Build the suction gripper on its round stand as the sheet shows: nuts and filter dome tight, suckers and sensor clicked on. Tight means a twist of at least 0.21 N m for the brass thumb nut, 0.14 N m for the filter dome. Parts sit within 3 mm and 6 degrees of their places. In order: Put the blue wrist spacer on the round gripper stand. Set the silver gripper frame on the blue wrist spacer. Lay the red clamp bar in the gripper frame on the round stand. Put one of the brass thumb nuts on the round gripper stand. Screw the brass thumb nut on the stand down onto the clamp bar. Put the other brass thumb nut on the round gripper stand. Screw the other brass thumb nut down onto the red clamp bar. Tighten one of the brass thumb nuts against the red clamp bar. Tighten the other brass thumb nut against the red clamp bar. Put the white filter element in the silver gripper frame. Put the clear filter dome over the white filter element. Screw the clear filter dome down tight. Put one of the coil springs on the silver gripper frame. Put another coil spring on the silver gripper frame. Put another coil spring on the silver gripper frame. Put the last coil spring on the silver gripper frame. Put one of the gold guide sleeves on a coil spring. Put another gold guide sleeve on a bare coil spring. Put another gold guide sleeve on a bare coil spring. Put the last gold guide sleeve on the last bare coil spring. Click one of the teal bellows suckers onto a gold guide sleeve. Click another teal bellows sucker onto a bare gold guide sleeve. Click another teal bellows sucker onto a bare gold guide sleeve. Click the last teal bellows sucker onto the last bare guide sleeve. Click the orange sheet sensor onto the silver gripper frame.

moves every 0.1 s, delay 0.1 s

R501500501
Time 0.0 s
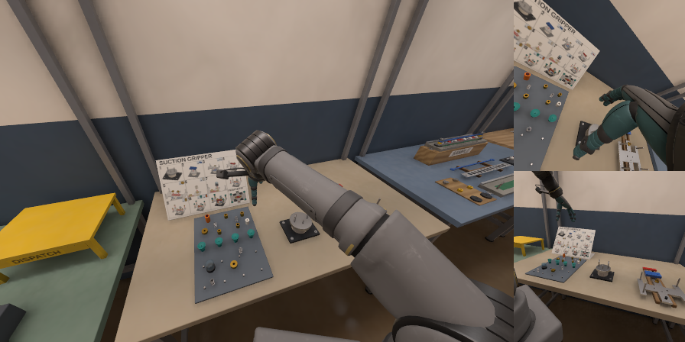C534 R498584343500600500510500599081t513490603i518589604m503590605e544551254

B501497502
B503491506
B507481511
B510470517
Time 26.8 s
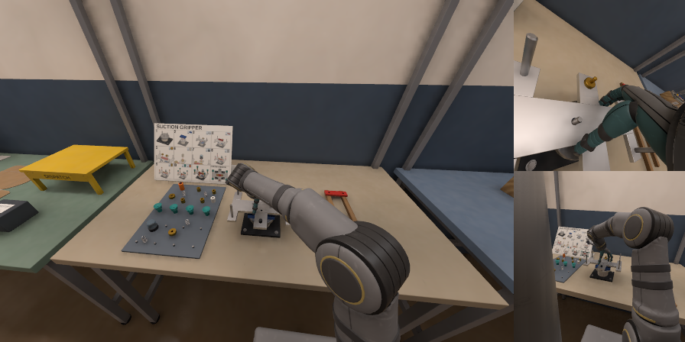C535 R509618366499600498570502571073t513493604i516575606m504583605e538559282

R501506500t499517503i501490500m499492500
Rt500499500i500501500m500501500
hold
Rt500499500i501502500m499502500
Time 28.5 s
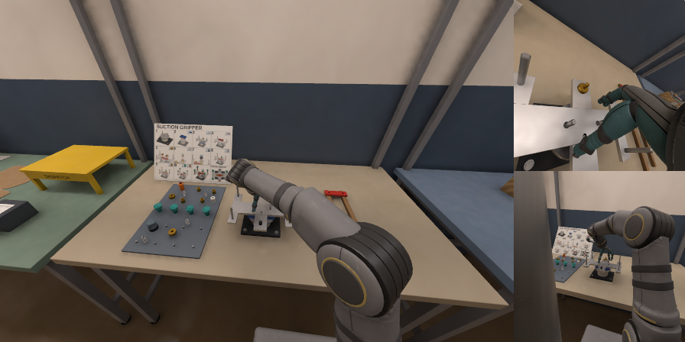C535 R510613366498600498570502571077t513494604i517581607m504585605e538558281

R541463518500492500500t500510500i500493499m500488500
R555472524501489500500t500511500i500492499m500488500
R563483527501486500500t500511500i500491500m500493500
R567493528501485500500t500504500i500496500m500495500
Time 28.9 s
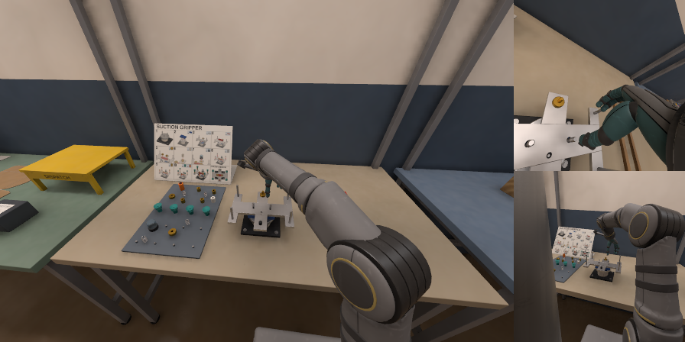C535 R519603370498600498566502575056t513504605i517572606m504573605e541557280

R568500529501484499500t500503500i500497500m500497500
R568506529501484499500t500501500m500499500
R567509529501484499500t500509499i500494499m500497499
R568512529501484500500t500502500i501500500m500499500
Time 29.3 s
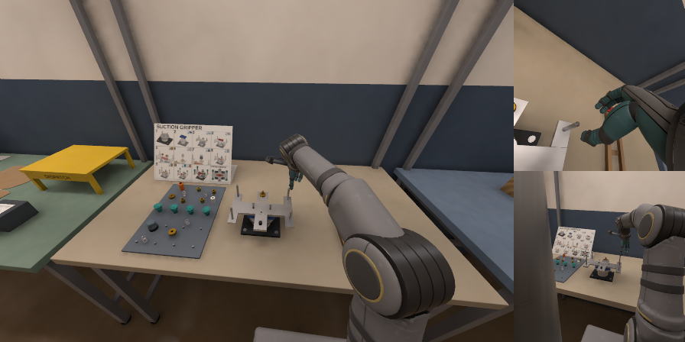C535 R539602379499600498552502585045t513510605i517567605m504568605e546557280

R567514529501484500500i500501500
R567518529501483500500
R566520528501483500500i500501500
R565522527501483500500
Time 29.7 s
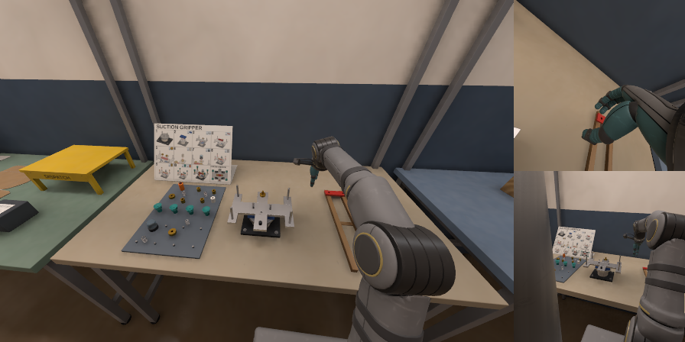C535 R562607389499600498535502594042t513512605i518566605m504567605e553560285

R564524527502484500500
R563527527502484500500
R562531526502485499500
R559536524501489499500
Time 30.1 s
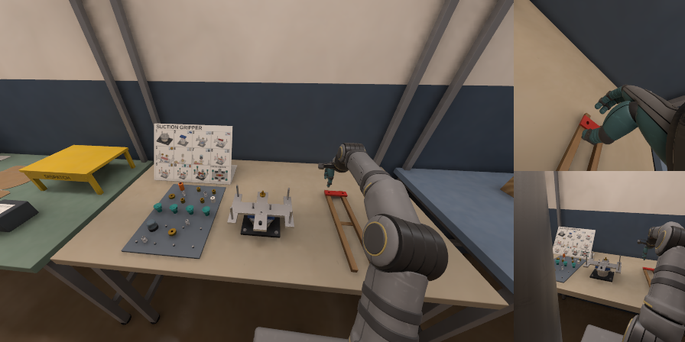C535 R581614398500600499518501598042t513512605i518566605m504567605e563567294

R552539521
R537539516
R523534510
R511523505
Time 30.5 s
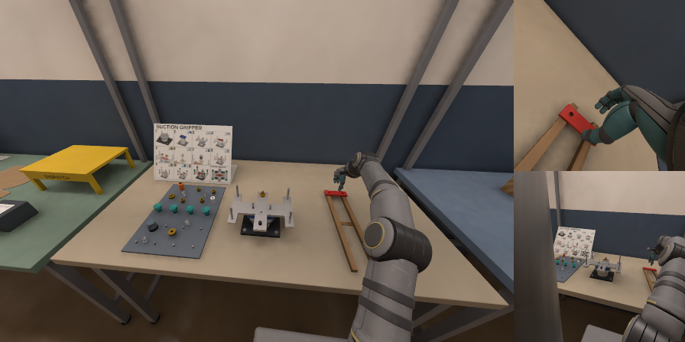C535 R596626404500600500510500599042t513512605i518566605m504567605e572580302

hold
hold
hold
hold
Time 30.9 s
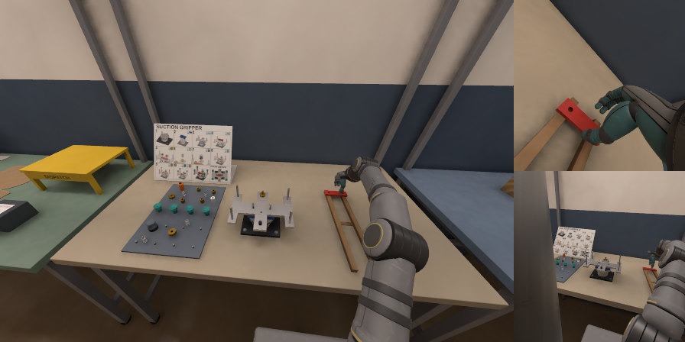C535 R598630405500600500510500599042t513512605i518566605m504567605e574583304

hold
hold
hold
R499499499
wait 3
R498506500500498501500
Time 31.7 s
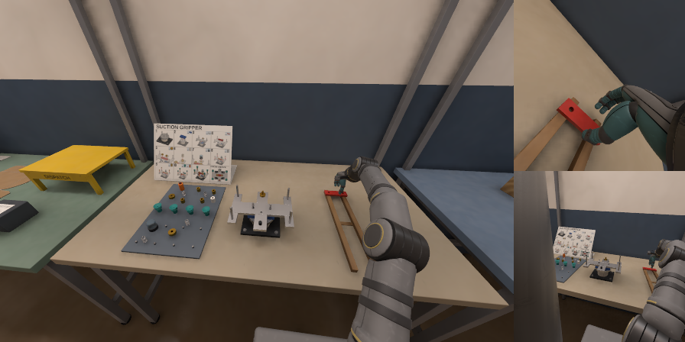C535 R598630405500600500510500599042t513512605i518566605m504567605e574583304

R496513500t500503500i500497500m500497500
R496520500t500509500i500492500m500491500
R497521500500499500500t500512500i500488500m500488500
R499516500500499500500t500509500i500491500m500491500
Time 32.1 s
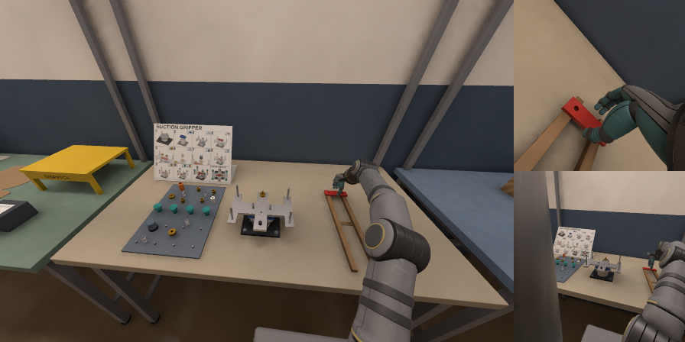C535 R597634405500600500509500600033t513516605i518562605m504562605e574583304

Rt500505499i500496499m500498499
Rt501508498i500497499m500499499
Rt501511497i500494498m500496498
Rt501512497i500493499
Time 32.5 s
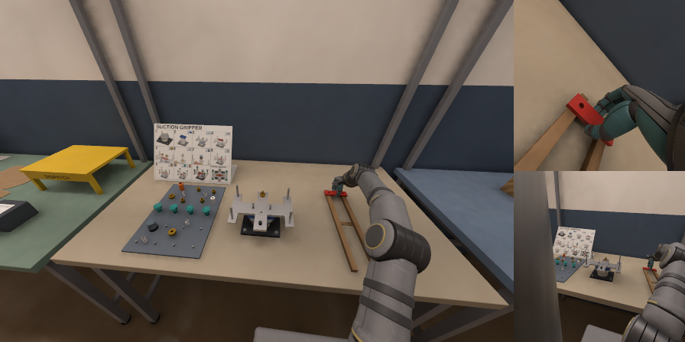C535 R597637405500600500508500600024t513521604i518557605m504558605e575584304

Rt501512497i499492498m500495499
Rt501513497i499492498
Rt501514497i499491498m500495499
R500499500t501515496
R500491500t501516496i500490498m500494499
R498480499t501517495i500489497m500494498
R493463497t502518495m500493498
R485450493t502519494i499488496
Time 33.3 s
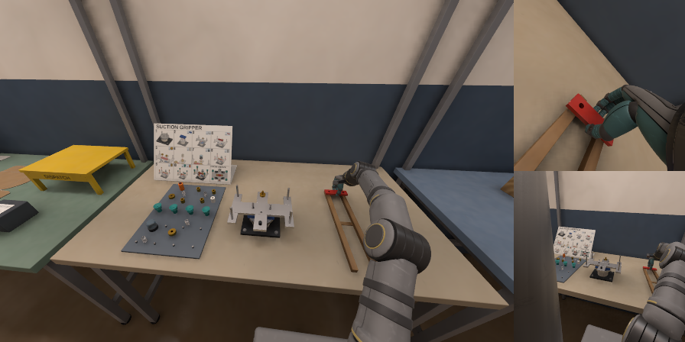C535 R596634404500600500508500600023t512521604i518557605m503557606e575583303

R473444488e488473484
R462445483
R453450479
R447456476
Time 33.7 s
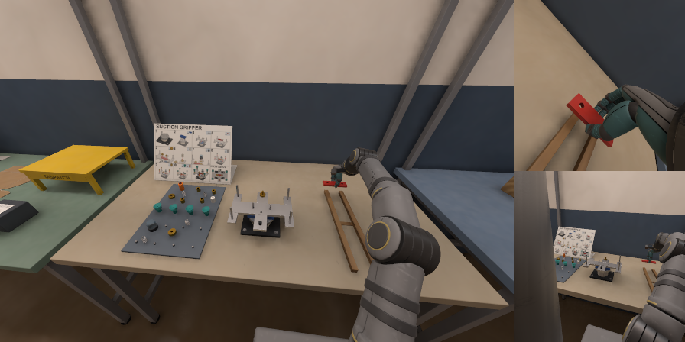C535 R588618401500600500508500600023t513522604i517557605m503557605e571576300

R442462474
R439467472
R437472471
R436476471
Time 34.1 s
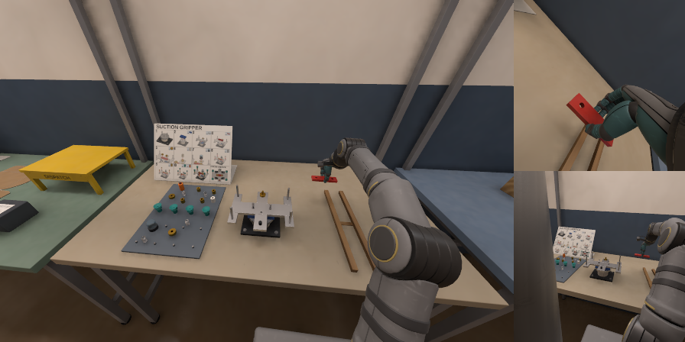C535 R571606393500600500508500600023t513522604i517557605m503557605e563565290

R436480470
R435483470
R434486470
R433489470
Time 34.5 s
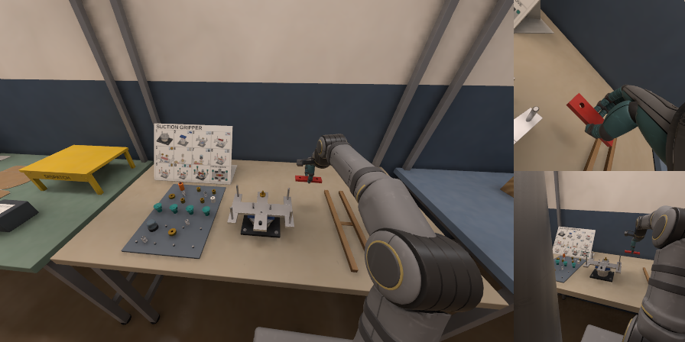C535 R551600384500600500508500600023t513522604i517557605m503557605e554558280

R433493470
R433497469
R434502470
R435508470t501519494i500487496m501493497
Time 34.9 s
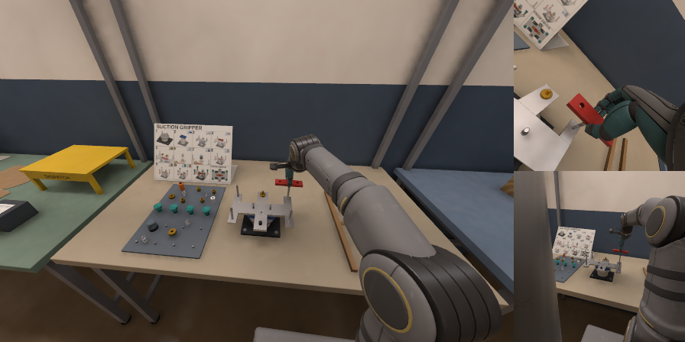C535 R530598375500600500508500600023t513522604i517557605m503557605e548555272

R440517473
R448526476
R464530484
R479529490
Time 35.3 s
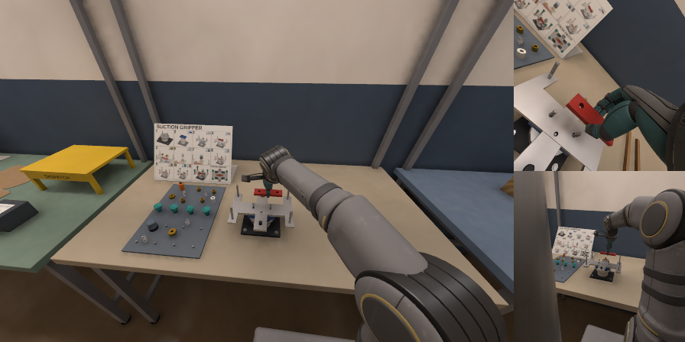C535 R512603366500600500508500600023t513522604i517557605m504557605e544554268

R491520496
R497512498
hold
hold
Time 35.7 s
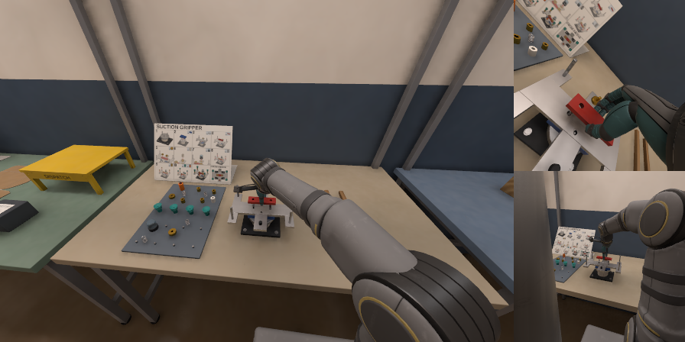C535 R508610364500600500508500600023t513522604i517557605m504557605e543554268

hold
hold
hold
R501499501
R502499501
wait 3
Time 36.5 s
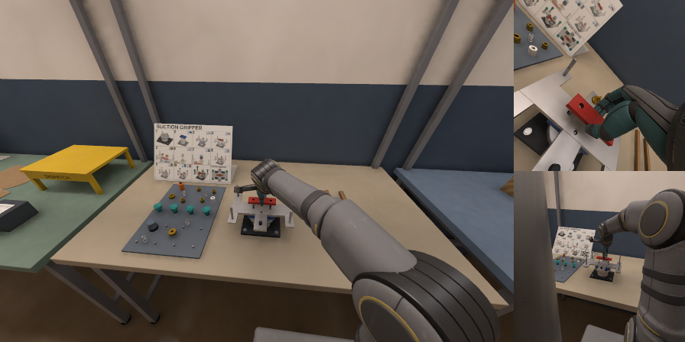C535 R508610365500600500508500600023t513522604i517557605m504557605e543554268

hold
R501501500
R501503501500499501500
R501505501500499502500
R501507501
R500507501501500502500
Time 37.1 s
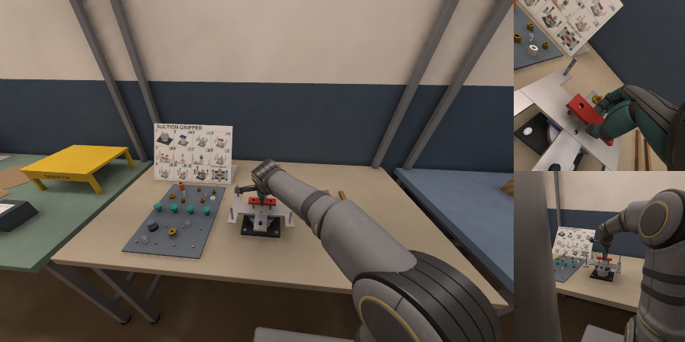C535 R508610365499600500507500600023t513522604i517557605m504557605e544554268

R500508500
R500508500
R500508500
R501507500
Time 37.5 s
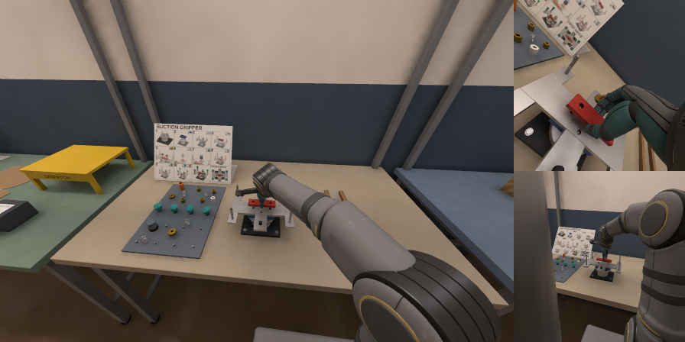C535 R508613365498600501507499600023t513522604i517557605m504557605e544554268

R501508500
R501507500
R501508501
R501507501
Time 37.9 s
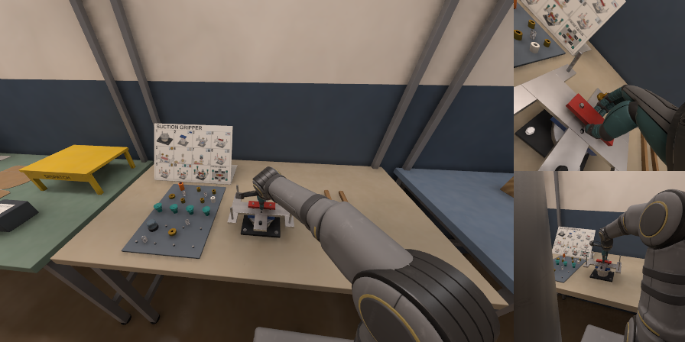C535 R508616365497600501507499600023t513522604i517557605m504557605e544554269

R501507501t501513497i500492498m500495499
R501505500t500503500i500498500m500499500
Rt500499500i500501500m500501500
Rt500499500i500502500m500501500
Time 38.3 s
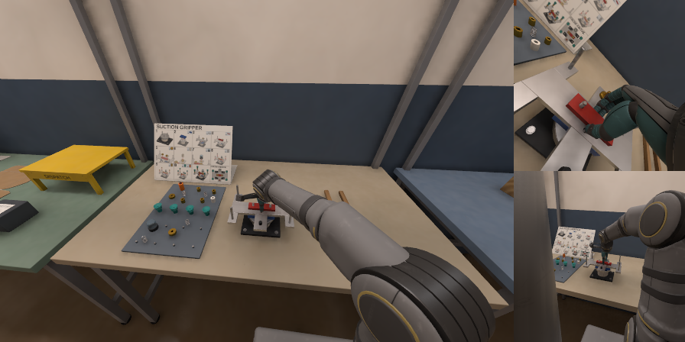C535 R508618365498600501507499600023t513521605i518557605m504557605e544554269

Rt500499500i500502500m500502500
Rt500498500i500502500m500503500
Rt500495500i500505500m500505500
Ri500504500
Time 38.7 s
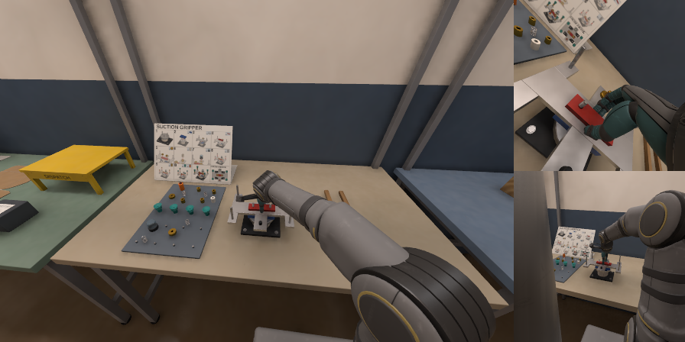C535 R508618365497600501507499600028t512519605i518559605m504560606e544554269

Rt500497500
hold
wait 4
R501487500
R501474501
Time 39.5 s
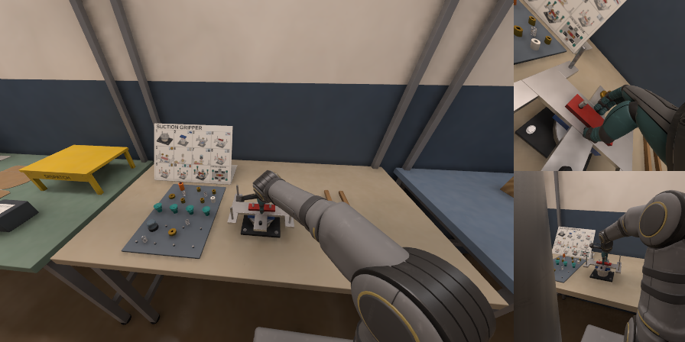C535 R508618365497600501507499600036t512515605i518563605m504564606e544554269

R501462501
R501457500
R500458500
R500462500
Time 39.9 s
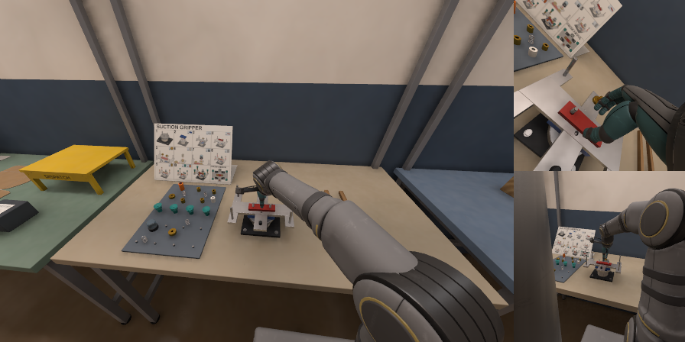C535 R508611365497600501507499600036t512515605i518563605m504564606e543554268

R500473500
hold
R501494500
hold
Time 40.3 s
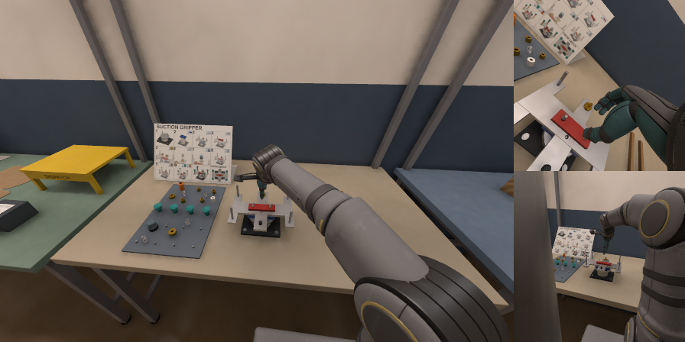C535 R508600365497600501507499600036t512515605i518563605m504564606e543554267

hold
hold
B500506500
B499515500
B499527500
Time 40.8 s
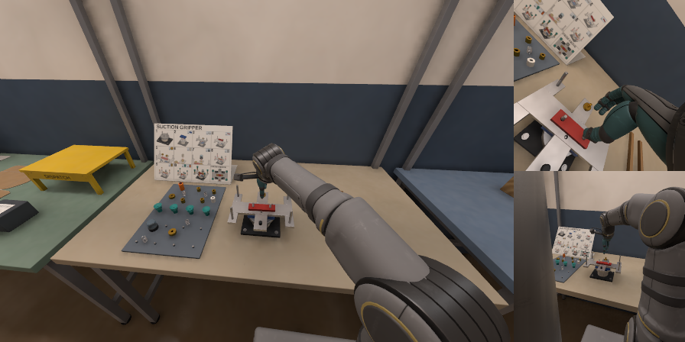C535 R508599365497600501507499600036t512515605i518563605m504564606e543554267

B498538500
B498548500
B497557500
B497564500
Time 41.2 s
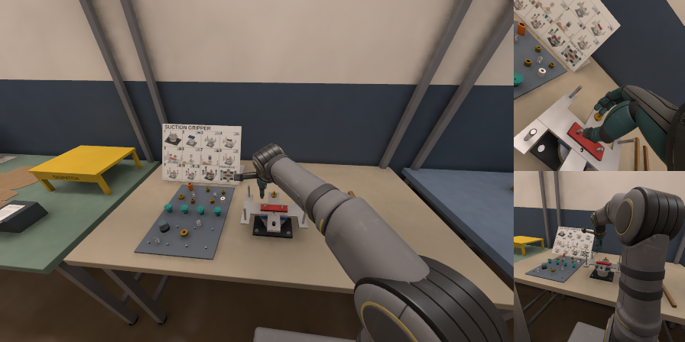C535 R503600363497600501507499600036t512515605i518563605m504564606e537554265

B497569500
B497572500
B497573500
B497572500
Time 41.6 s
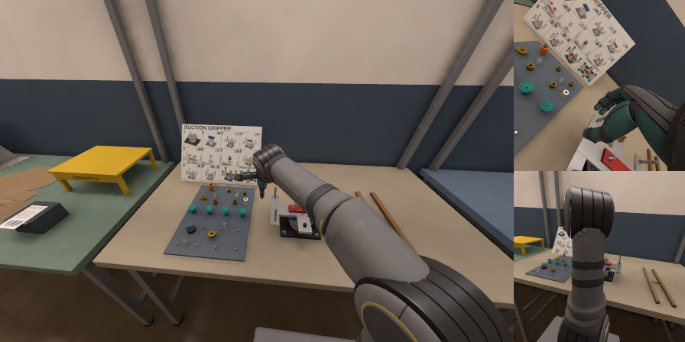C535 R508601362497600501507499600036t512515605i518563605m504564606e540555264

B497570500
B497565499
B497559499
B498550500
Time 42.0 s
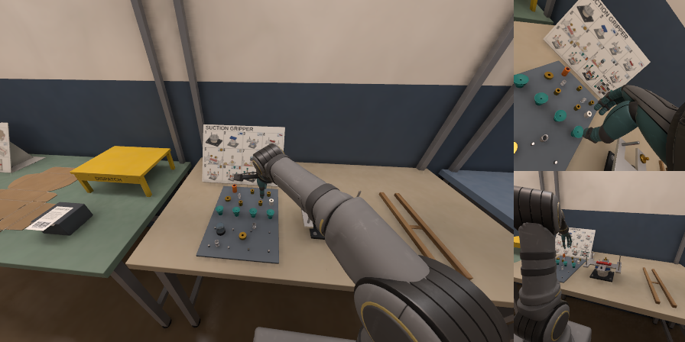C535 R503598362498600501507499600036t512515605i518563605m504564606e538553264

B498541500
B499530500
B499518500
hold
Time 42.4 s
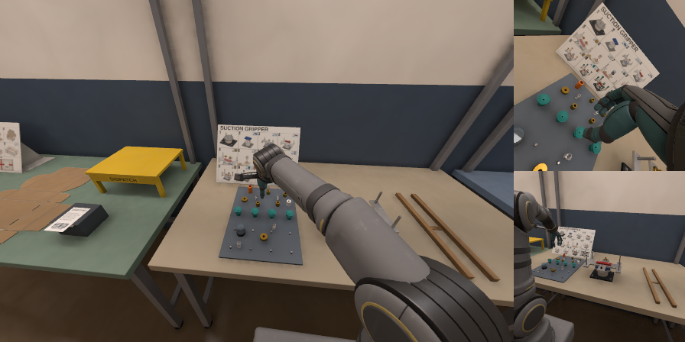C535 R504599363498600501508499600036t512515605i518563605m504564606e539553265

hold
hold
hold
hold
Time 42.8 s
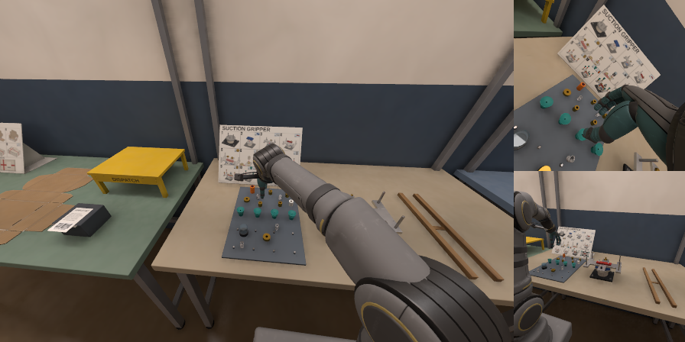C534 R504596366497600501507499600036t512515605i518563605m504564606e540551268

Rt501499500i500503500m500498499
Rt500492501i498510501m500488493
Rt500483500i497518500m500476478
Rt500478499i496521499m501475468
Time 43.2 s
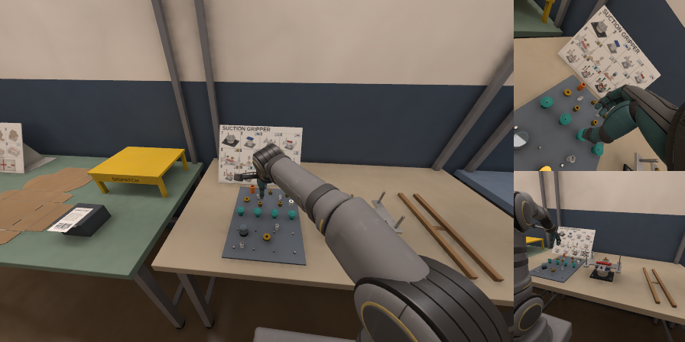C534 R504596366497600501506499600037t513513605i518566606m504561604e540551268

Rt500481497i496517497m501486468
Rt500488498i498509498m500496479
Ri499503499m501500489
Rm500499494
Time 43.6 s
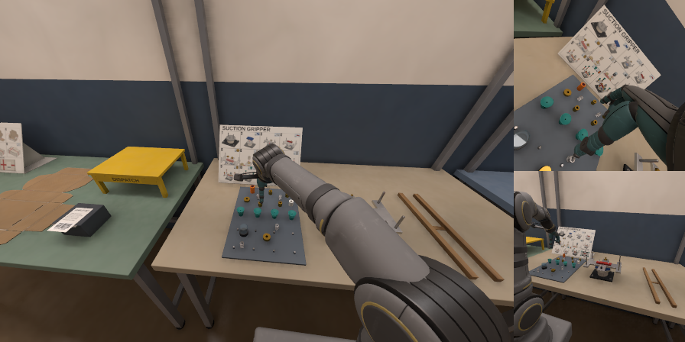C534 R504596366497600501506499600060t512490603i513587604m505538567e540551268

hold
R501500500t500505501i499499500
R503507495500498500500t500511501i499493501
R504518487500495500500t500516501i499489501
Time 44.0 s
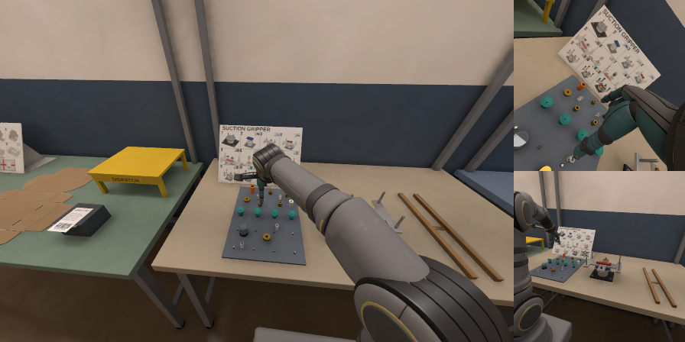C534 R504596366497600501506499600058t512492604i513588604m505537563e540551268

R506530478500489499500t500513500i500487501
R507539472500484499500t500512500i500487500
R509544470500480499500t500506500i500488500
R509547469500478499500t500507500i500495500
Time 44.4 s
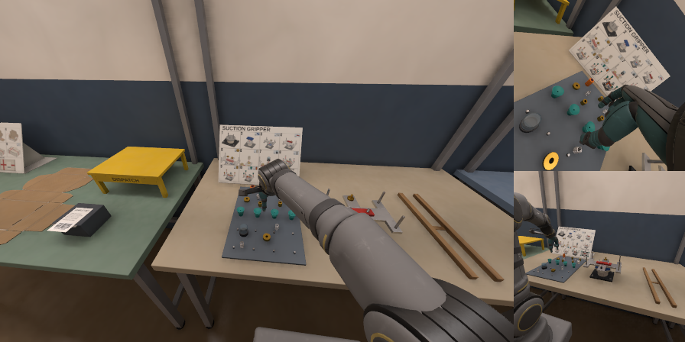C534 R505604361498600501497499600037t512506604i512574605m505537563e539550262

R508548470500479499500i500495500
R508549472500480499500t501505500i501497500m500500499
R506546478499484499500t500498500i500499500m501500500
R505541486t500501500i500498500m501500500
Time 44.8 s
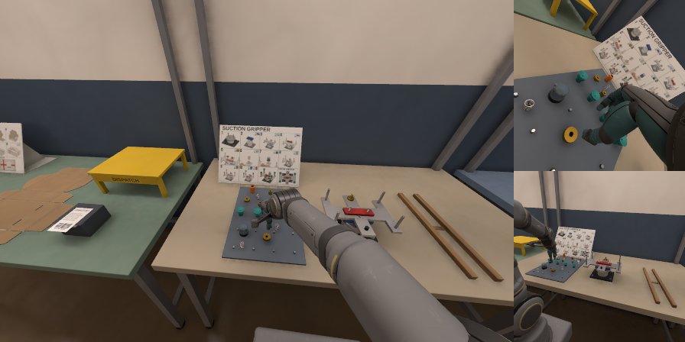C534 R508620350499600501473499596026t513513604i513566605m505537562e539550254

R503529493t500499500i500499500m500500501
R501517497t500501500i500499500
Rm499500500
hold
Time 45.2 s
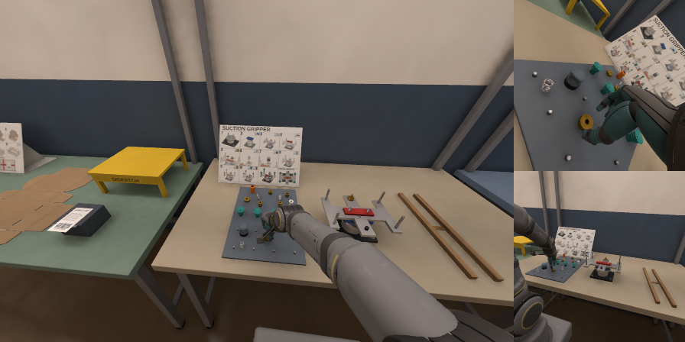C534 R509629347500600500467500594026t513512604i513565605m505536563e540550255

hold
R501505500
R501510499t500503500i500497500
R501515499t500508500i500492500
R500516499t500512500i500488500
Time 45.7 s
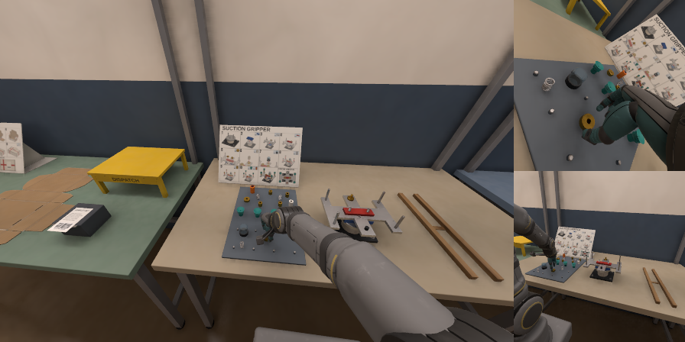C534 R509630347500600500467500594026t513513604i513565605m505536562e540550256

R500512500t500509500i500492500
Rt500504499i500496499m500500499
Rt501507498i501493498m500500498
Rt502512496i502488496m501500497
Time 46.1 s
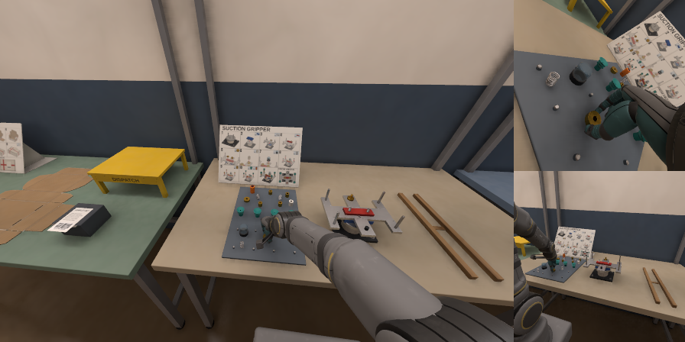C534 R509634347500600500467500594014t512521605i513558606m505536562e540550258

hold
Rt501513497i501487497m500500497
Ri501488497m500500497
hold
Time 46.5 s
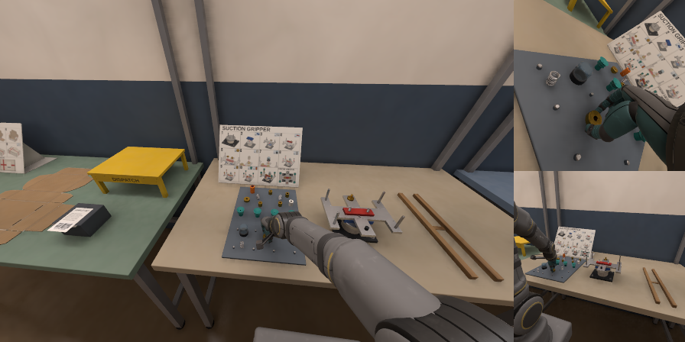C534 R509635347500600500467500594012t513522604i513556605m506536559e540550258

R501498501m500500497
R502490501
R505478501
R516464503501499500500m500500498
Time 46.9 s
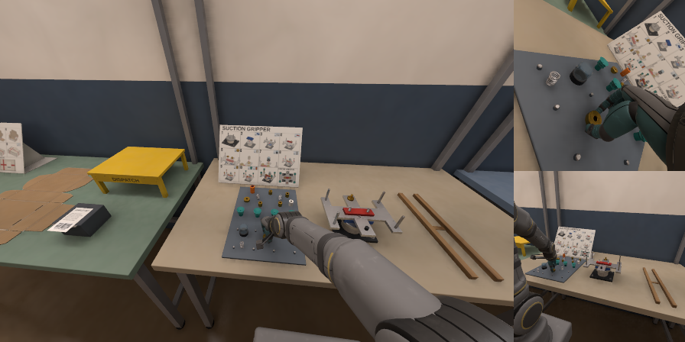C534 R509634347500600500467500594012t513522604i512556605m505537556e540550258

R529453504501497500500
R543450506500495500500
R553450508500492500500
R561454509500491500500m500501499
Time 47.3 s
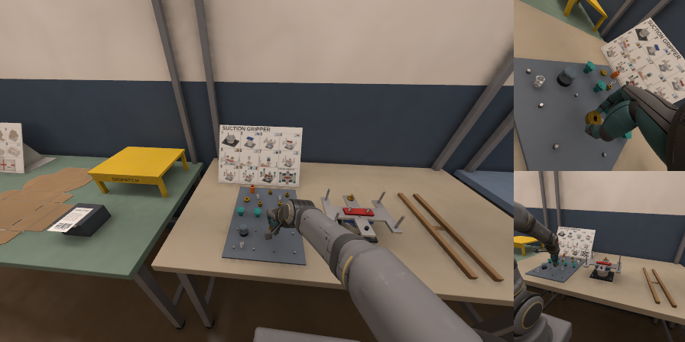C534 R515622348500600500465500594012t513522604i512556605m505537554e541550252

R565458510500490500500
R568462510500489500500
R570466510500489500500
R572469510500489500500
